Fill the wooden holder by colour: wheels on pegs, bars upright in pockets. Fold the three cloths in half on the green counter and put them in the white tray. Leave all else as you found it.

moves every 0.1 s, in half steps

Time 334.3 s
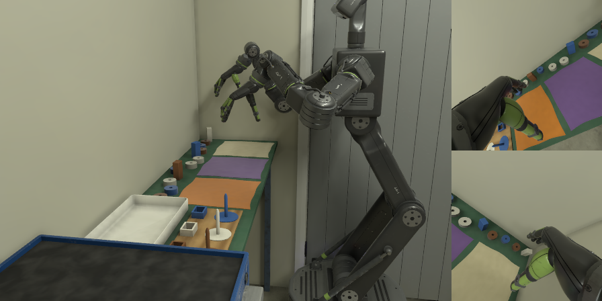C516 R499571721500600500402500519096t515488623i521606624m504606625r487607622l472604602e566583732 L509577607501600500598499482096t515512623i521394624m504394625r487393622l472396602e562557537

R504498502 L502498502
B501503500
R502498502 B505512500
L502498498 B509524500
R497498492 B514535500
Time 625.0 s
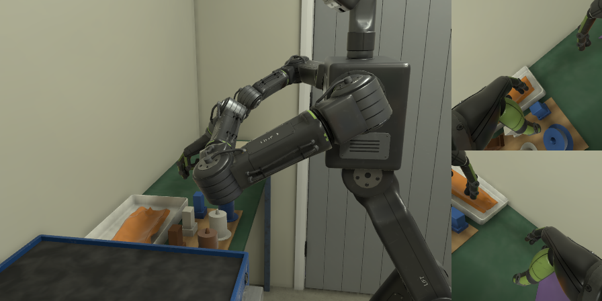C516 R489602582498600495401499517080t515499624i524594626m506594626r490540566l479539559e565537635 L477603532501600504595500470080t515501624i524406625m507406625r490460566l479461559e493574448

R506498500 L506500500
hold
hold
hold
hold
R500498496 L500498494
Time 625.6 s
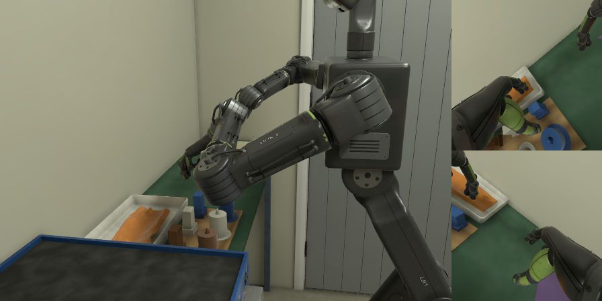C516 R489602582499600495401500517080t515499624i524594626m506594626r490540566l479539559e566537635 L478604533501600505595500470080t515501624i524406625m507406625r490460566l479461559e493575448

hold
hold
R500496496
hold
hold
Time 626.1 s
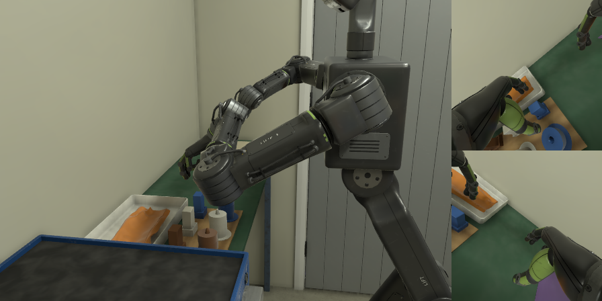C516 R489602582499600495401500517080t515499624i524594626m506594626r490540566l479539559e566537635 L477604532501600505595500470080t515501624i524406625m507406625r490460566l479461559e493575448

R502498498 B500496500
B500489500
B499480500
B499473500
B499466501
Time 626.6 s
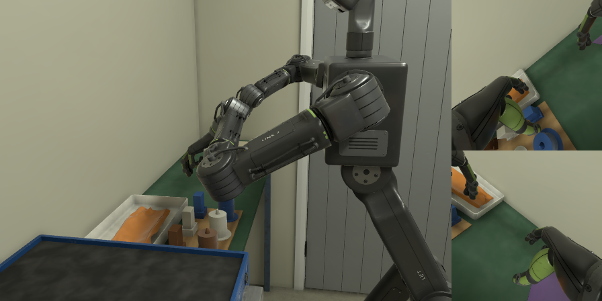C516 R491602590499600495401500517080t515499624i524594626m506594626r490540566l479539559e568537642 L479604541501600505595500470080t515501624i524406625m507406625r490460566l479461559e494575455

B499459501
B499453500
B499448500
B499445500
B499442501
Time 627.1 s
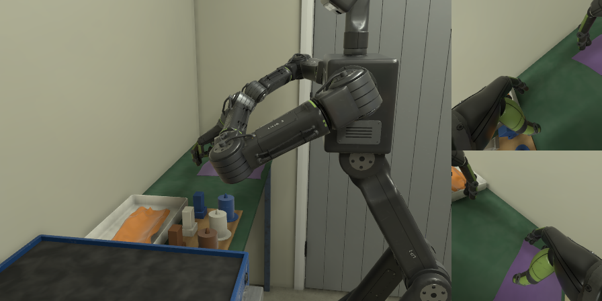C516 R496602617499600495401500517080t515499624i524594626m506594626r490540566l479539559e573537667 L485604567501600505595500470080t515501624i524406625m507406625r490460566l479461559e500575480

B499440500
B499440500
B499440500
B499442501
B498445501
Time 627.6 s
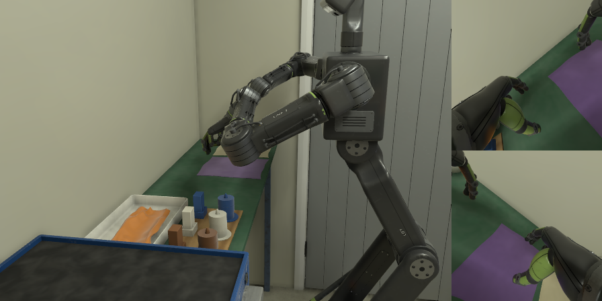C516 R502602645499600495401500516080t515499624i524594626m506594626r490540566l479539559e579537698 L491604595501600504596500470080t515501624i524406625m507406625r490460566l479461559e506575511

B498449500
B499454500
B500460500
L500498496 B499466501
B499474500
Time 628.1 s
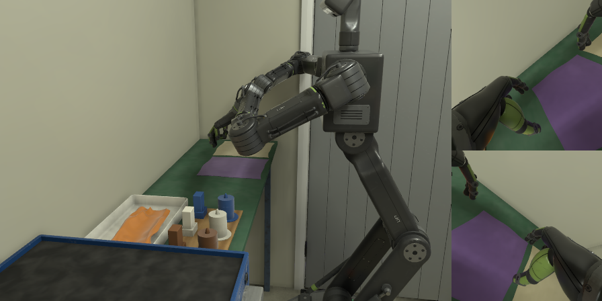C516 R507602670499600495401500516080t515499624i524594626m506594626r490540566l479539559e583537721 L496604620501600504596500471080t515501624i524406625m507406625r490460566l479461559e511575533

B500481500
B500489500
hold
hold
hold
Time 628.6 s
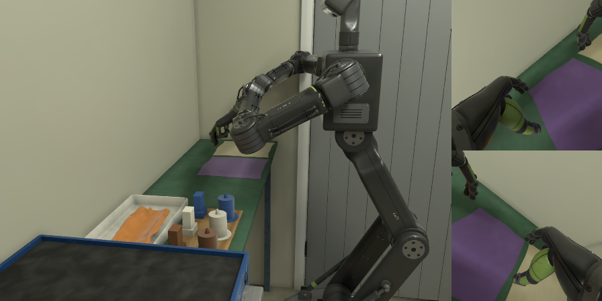C516 R508602673499600495401500516080t515499624i524594626m506594626r490540566l479539559e584537726 L497603623501600505596500471080t515501624i524406625m507406625r490460566l479461559e513575538

hold
hold
R502522500 L502520502
R500546496 L500548500
R500560494 L500562498
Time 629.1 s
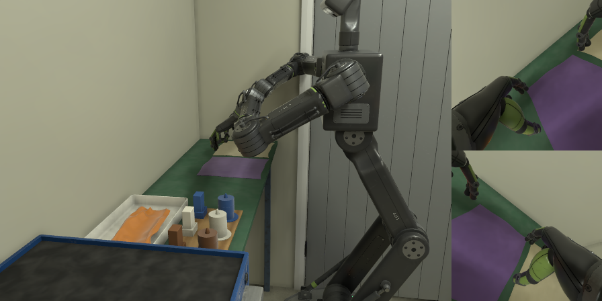C516 R508609673499600495401500516080t515499624i524594626m506594626r490540566l479539559e583539726 L497610624501600504596500471080t515501624i524406625m507406625r490460566l479461559e514577538

R500562494 L500562498
R500562496 L500562498
R500562498 L500564498e515522493
R502562498 L502562500e514520495
R502558496 L502558500e514520497
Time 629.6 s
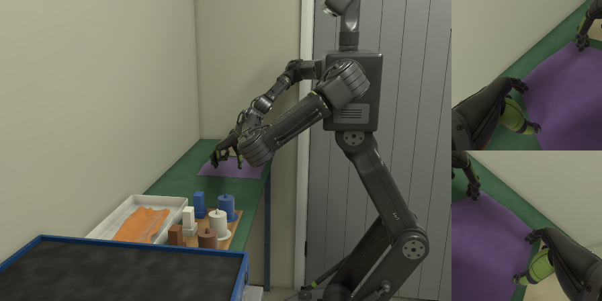C516 R508626673499600495401500516080t515499624i524594626m506594626r490540566l479539559e579546724 L497628624501600504595500470080t515501624i524406625m507406625r490460566l479461559e518584537

R500534496500500500500 L502536500
hold
R502498498
hold
R502498498
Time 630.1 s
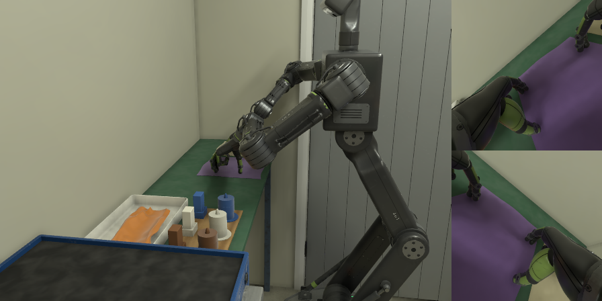C516 R508629673499600495401500516080t515499624i524594626m506594626r490540566l479539559e578548724 L497631624501600505595501470080t515501624i524406625m507406625r490460566l479461559e519586537

R500500498 L500500498
R500502498 L500504498
R502504496 L502506498
R502504496 L502506498
R502504498 L502506498
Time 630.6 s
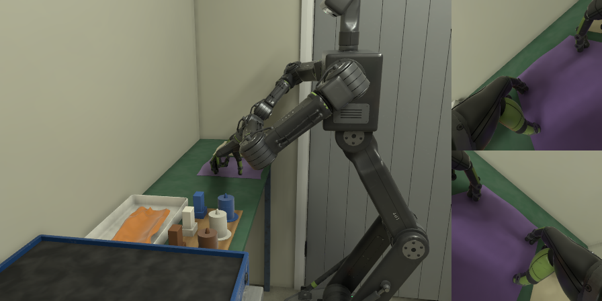C516 R508631672499600495401500516079t515499624i524594626m506594625r490540566l479539559e577549723 L497632624501600505595501470080t515501624i524406625m507406625r490460566l479461559e520586537

R500506498 L502506498
Rm500501500 L502508498500500498500m500499500
R502506498
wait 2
Rm501502501 Lm500499501
Rm501503501
Lt500499500
R502504498498500498500 Lm500498501
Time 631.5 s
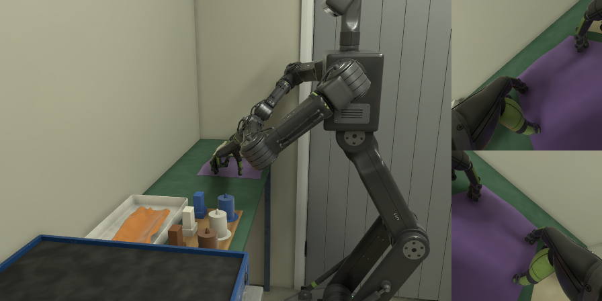C516 R508631672498600495401499516079t515499624i524594626m506593625r490540566l479539559e577549723 L497633624500600505596501470080t515501624i524406625m506406625r490460566l479461559e520586537

hold
Rm501504501
Rt500505500i500496500m500496501 Lt500494500i500506500m500505501
R498506498m500495500 L498506498
R494506500t500505500i500496500 L494506500
R494504500t500505500i500496500m500495500 L494506500t500494500i500506500m500505500
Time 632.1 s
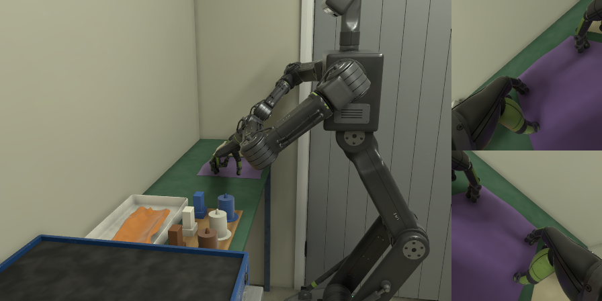C516 R507631673498600495401499516073t515502624i524591626m506589624r490540566l479539559e577549723 L496633625500600505595501470071t515497624i523411625m506410625r490460566l479461559e520586537

R496504500i500496500m500495501 L494506500m500505500
R496504498t500505500i500496500m500495501 L496506498t500494500i500505500m500505500
R496506498t500505500i500496500m500495501 L496506498i500505500m500505501
R496506500t500505500i500496500m500495501 L494506500t500494500i500505500m500505501
R498504500t500505500i500496500m500496501 L494506500t500494500i500505500
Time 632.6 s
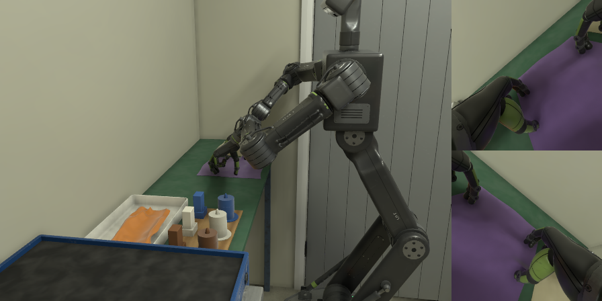C516 R505631673498600495401499516062t515507624i524584626m506583625r490540566l479539559e576549723 L494633625501600505595501470061t515493624i523419625m506416625r490460566l479461559e520586537

R498504500t500506500i500496500m500496501 L496506500t500494500i500505500m500504501
R496506498t500505500i500495500m500496501 L496506498t500494500i500505500m500504500
R496506498t500505500i500495500m500495500 L496506498t500494500i500505500m500504500
R498506500t500505500i500495500m500496501 L496506500t500494500i500505500m500504501
R496506500t500505500i500495500m500496501 L494506500t500499500i500505500m500504501
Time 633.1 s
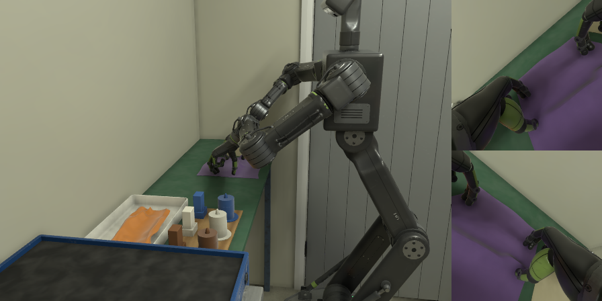C516 R503631673498600495401499516052t515511624i524578626m506577625r490540566l479539559e575549722 L493633625501600505595500470053t515491624i523426625m506421624r490460566l479461559e519585538

R496504500i500494500m500496501 L494506500i500505500m500504501
R496504500t500505500i500494500m500496501 L494506500i500505500m500504501
R496506500t500505500i500494500m501496501 L496506500i500505500m500504501
R496506500t500505500i500494500m501496501 L496506500i500505500m500504501
R498504500t500506500i500494500m500496501 L496506498i500505500m500504501
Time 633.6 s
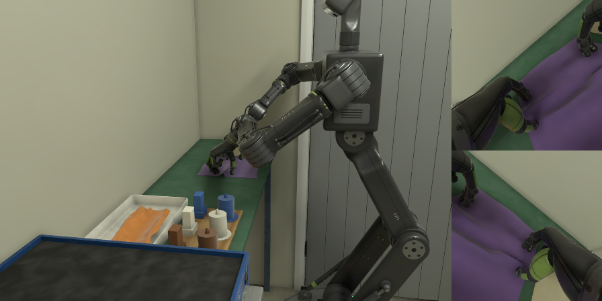C516 R501631674498600495401499516040t515514625i524569626m506570625r490540566l479539559e574549722 L491633626501600505595501470046t515492624i523434625m506429625r490460566l479461559e519585539

R498504498i500494500m500496501 L496506498i500505500m500504501
R496506498t500506500i500494500m500495501 L496506500i500505500m500504501
R496506498t500506500i500494500 L496506500i500505500m500504501
R496504498i500493499m500495500 L496506498i500505500m500504501
R496504500t500508499i500493499m500495500 L496506498i500505500m500504501
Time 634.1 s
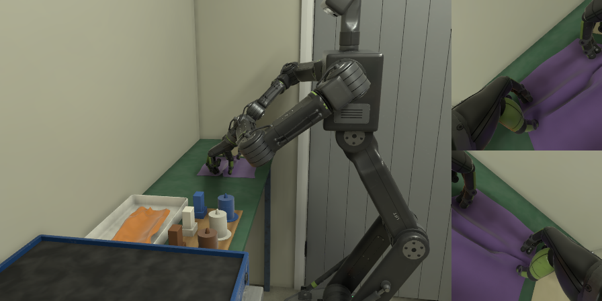C516 R500631674498600495401499516028t515518625i524560626m506563625r490540566l479539559e573549722 L489633627501600505595501470038t515492624i523441625m506436625r490460566l479461559e519585539

R496506500t500508499i500494499m500495500 L496506500i500505500m500504501
R496504500t500504499i500496500m500495500 L498508500i500505500m500504501
R498504498i500496501m500496501 L498508498i500505500m500504501
R498504498i500496500m500496500 L498506498i500505500m500504501
R498504498i500495499m500496500 Li500505499m500504500
